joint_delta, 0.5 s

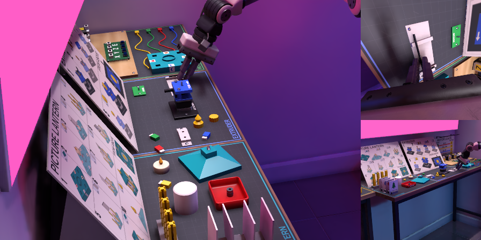R joints 82 87 -99 120 68 -57 -60, 736 -126 19, 49 12 -86, 84 21 50, 9. Torso joints 583. Camera 614 1486 763, 8 -87 -48, -100 -5 -7

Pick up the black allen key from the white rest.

R498503503500504496503491
